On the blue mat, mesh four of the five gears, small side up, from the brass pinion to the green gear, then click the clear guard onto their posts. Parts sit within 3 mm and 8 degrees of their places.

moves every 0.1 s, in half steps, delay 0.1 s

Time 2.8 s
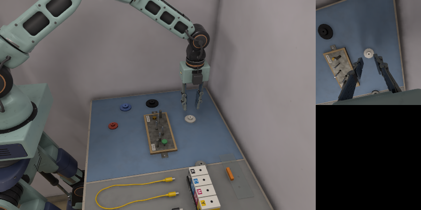C540 R531652430500600500599500516037e457535418

hold
hold
R500508500
R502520500
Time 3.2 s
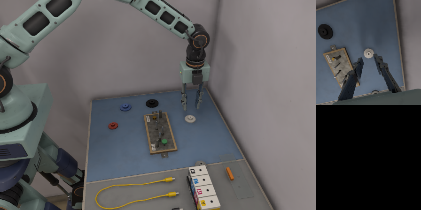C540 R531652430500600500599500516037e457536419

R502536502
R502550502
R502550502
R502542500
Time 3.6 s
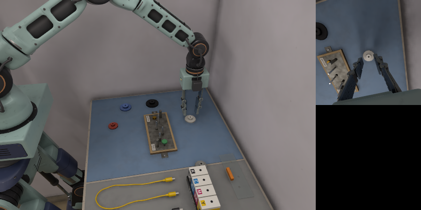C540 R532662430500600499599500516037e460542420

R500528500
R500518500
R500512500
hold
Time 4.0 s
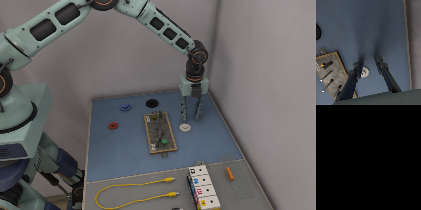C540 R532666430500600500599500516037e462544420

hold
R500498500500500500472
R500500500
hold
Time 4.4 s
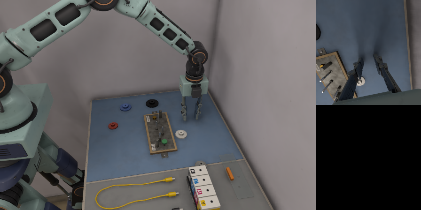C540 R532667430500600500599500516031e462544420

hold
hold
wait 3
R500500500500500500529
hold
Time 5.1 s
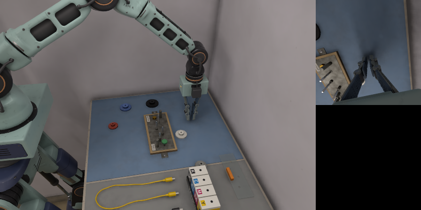C540 R532667430500600500599500516009e462544420

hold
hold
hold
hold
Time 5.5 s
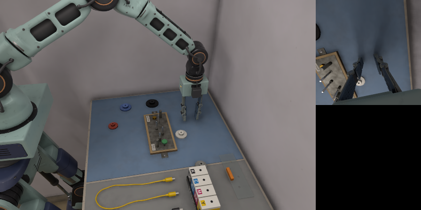C540 R532667430500600500599500516038e462544420

R500498500
R500492500
R500482500
R500470500
R500458500
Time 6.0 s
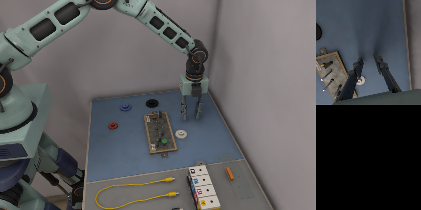C540 R532664430500600500599500516038e461542420

R500452502
R500454502
R500464500
R500478498
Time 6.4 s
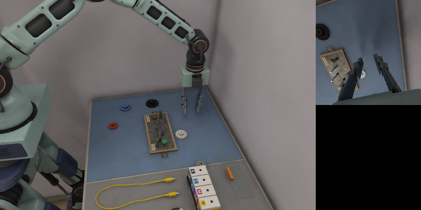C540 R532655431500600500599500516038e458538419

R500490500
hold
hold
R500500496
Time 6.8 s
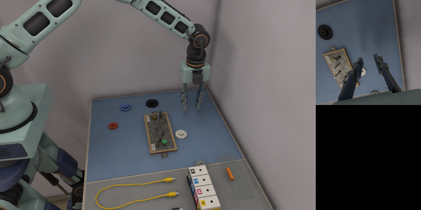C540 R531652431500600500599500516038e458536419

R496498485
R487496472
R476494451
R468492432
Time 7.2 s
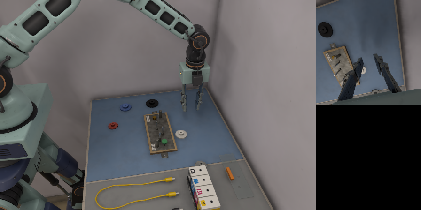C540 R530652428500600500599500516038e457534417

R467498427
R470504436
R477508455
R487506472
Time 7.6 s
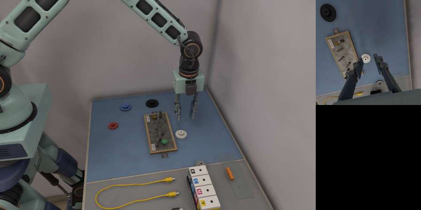C540 R523651412500600500599500516038e454526410

R495504489
hold
hold
hold
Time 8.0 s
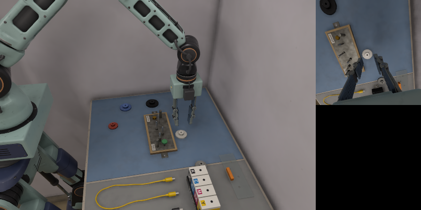C540 R522652409500600500599500516038e454525409

R500512500
R500526498
R500544498
R498552500
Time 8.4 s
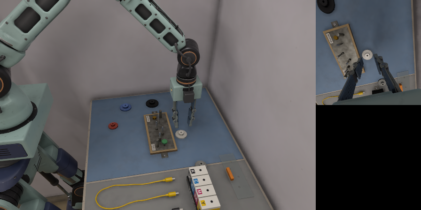C540 R522656409500600500599500516038e455527410

R498548502
R500536502
R500524500
R500514498
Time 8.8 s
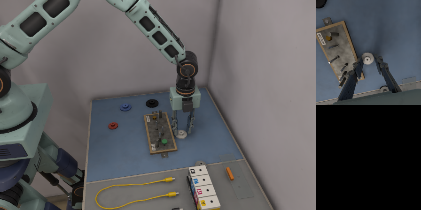C540 R521665409499600500599501516038e459532410

R500506500
hold
R500502500500500500472
R500504500
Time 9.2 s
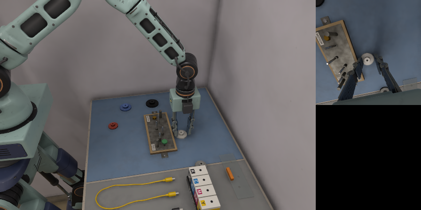C540 R521666409500600500599500516036e460533410

hold
hold
hold
hold
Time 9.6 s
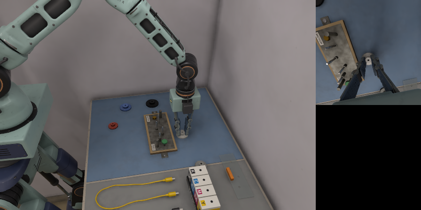C540 R521667409500600500599500516018e460534410

hold
hold
R500494500
R498484500
R491462505
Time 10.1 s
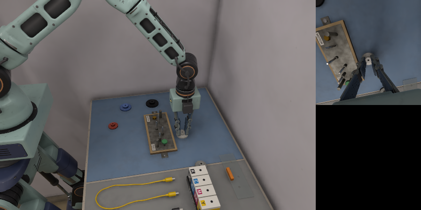C540 R521665409500600500599500516018e459532410

R485444510
R472434517500500500500
R459436525
R445454533
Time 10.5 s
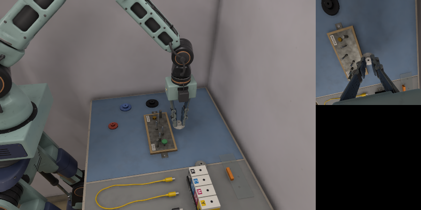C540 R517653412501600500599499516018e453525410

R436476540
R436496540
R443506535
R459508525
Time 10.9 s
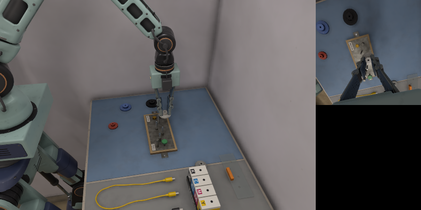C540 R502649421500600500599500516018e441516415

R474506517
R489504509
R498502502
hold
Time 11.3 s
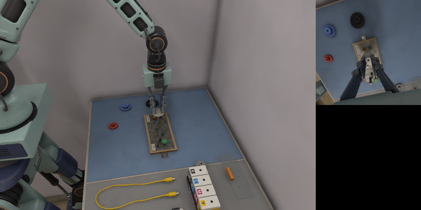C540 R498650423500600500599500516018e440515416

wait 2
R500502500
R502506500500498500500
R502510500
R500510500
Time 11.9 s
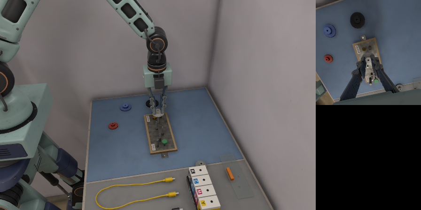C540 R499651423500600500599500517018e441516416

R500510500
R500510498
R500510498
R500512500
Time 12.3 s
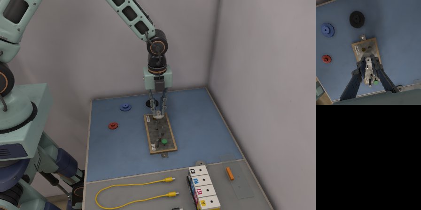C540 R499653423500600500599500517018e442517416

R500512500
R500510500
R500510500
R500510500
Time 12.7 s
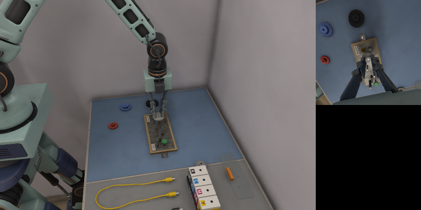C540 R499656423500600500599500517018e443518416

R500510500
R500510500
R500510500
R500510500
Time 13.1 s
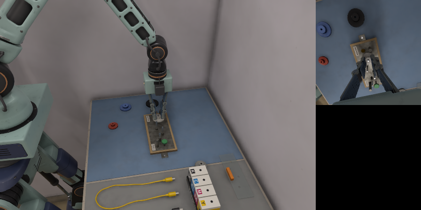C540 R498658423500600500599500517018e444519417

R500510500
R500510500
R500510500
R500512500
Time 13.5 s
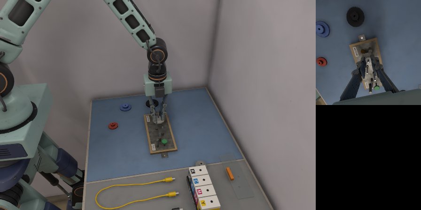C540 R498660423500600500599500517018e445520417

R500512500
R500510500
R500506500
R500506500
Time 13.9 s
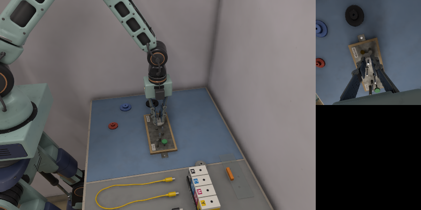C540 R498663423500600500599500517018e447522418

hold
hold
R500500500
hold
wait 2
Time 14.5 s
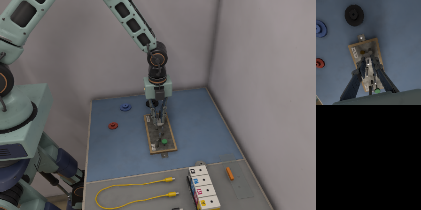C540 R499663423500600500599500517018e447522418

R500500500500500500524
hold
hold
hold
hold
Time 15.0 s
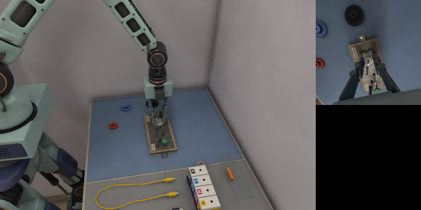C540 R499663423500600500599500517041e447522418

hold
R500496500
R500488500
R500472500
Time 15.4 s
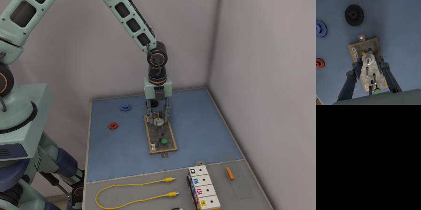C540 R499662423500600500599500517042e446521417

R500452502
R498446504500496500500
R497454512500486500500
R495470522500478500500
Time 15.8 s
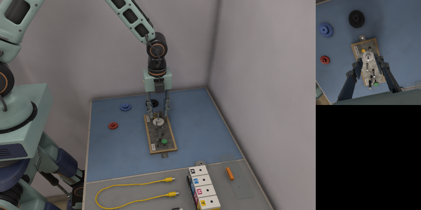C540 R498652424500600500598500519042e440515416

R494486532500470500500
R493496537500464500500
R493500537500462500500
R491502539500462500500
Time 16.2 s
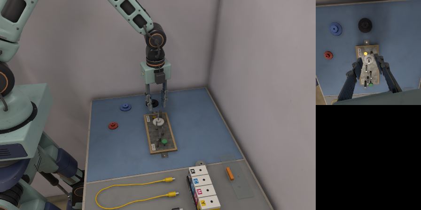C540 R497649430500600500592500539042e439515416

R491500539500462500500
R491500541500462500500
R491500539500464500500
R491500537500464500500
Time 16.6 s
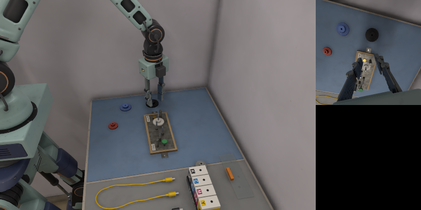C540 R495650439500600500577500564042e439515418

R491500537500462500500
R492502535500462500500
R494504533500462500500
R494504530500462500500
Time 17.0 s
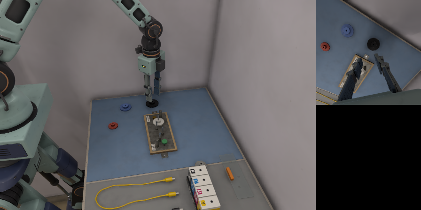C540 R493650448500600500552500585042e439517420

R492504529500462500500
R495504528500464500500
R495506528502464500500
R495506522502468500500
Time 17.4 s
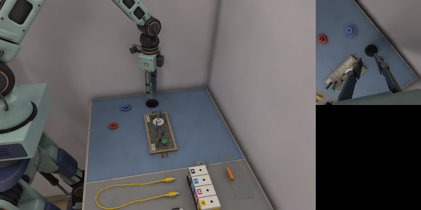C540 R492651454500600500526500597042e440518421

R496504516500476500500
R499502510500486500500
hold
hold
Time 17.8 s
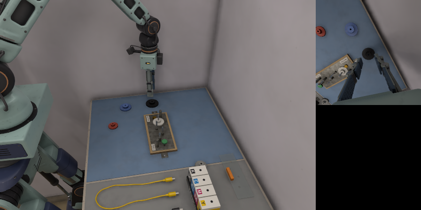C540 R491652457500600500510500599042e441519421

hold
hold
R500512500
R500526500
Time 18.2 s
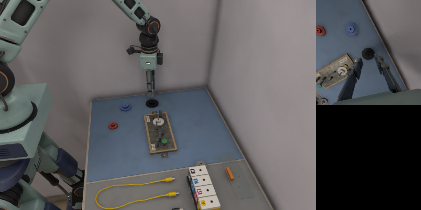C540 R491652457500600500511500599042e441519421

R502542500
R502550498
R500546498
R500534500
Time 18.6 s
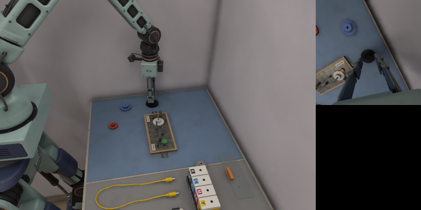C540 R491662457500600500511500599042e445525424

R500524500
R500514500
R500506500
hold
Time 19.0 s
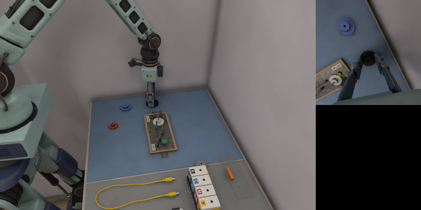C540 R491666457500600500511500599042e446527425

R500500500500500500472
hold
hold
hold
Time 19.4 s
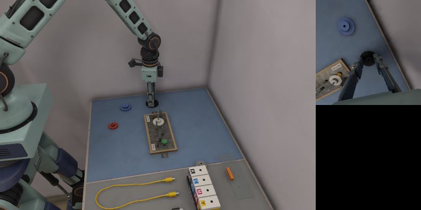C540 R491666457500600500511500599031e446527425

hold
hold
hold
hold
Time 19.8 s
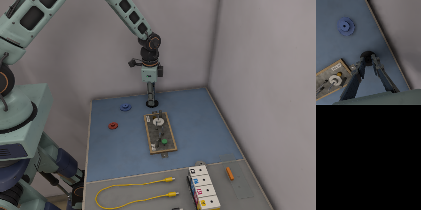C540 R491666457500600500511500599021e446527425

R500494500500500500490
R500484498500502500500
R501474492500508500500
R502466486500514500500
R503460478500522500500
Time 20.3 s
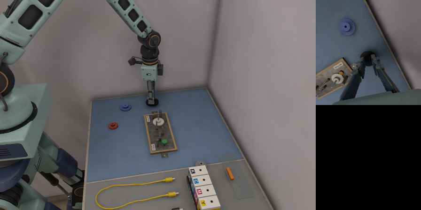C540 R492663456500600500513500599021e445525424

R503460472500530500500
R504462468500534502500
R502464466500534502500
R504468464498534500500
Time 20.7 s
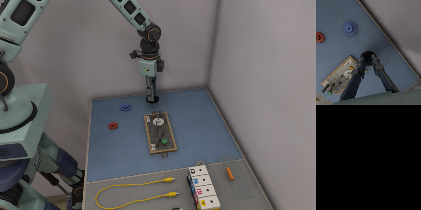C540 R492654450500600501534499594021e441519420

R505474462498536500500
R505482458500536500500
R506490454500534502500
R506496450500534502500
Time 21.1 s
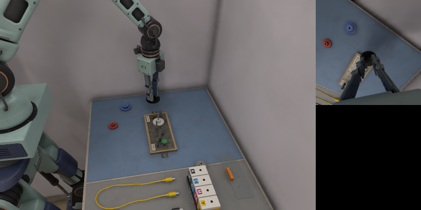C540 R493648441500600500561499580021e438514416

R506500450500536500500
R506500450498536500500
R506500450498534500500
R506502452500534500500
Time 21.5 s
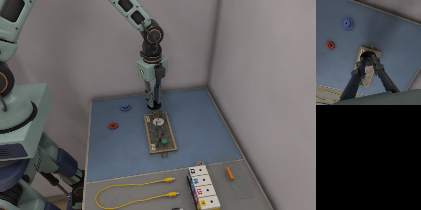C540 R494648431500600500578500563021e438513414

R505504456500534500500
R505506460500534500500
R504506464498534500500
R504506466498534500500
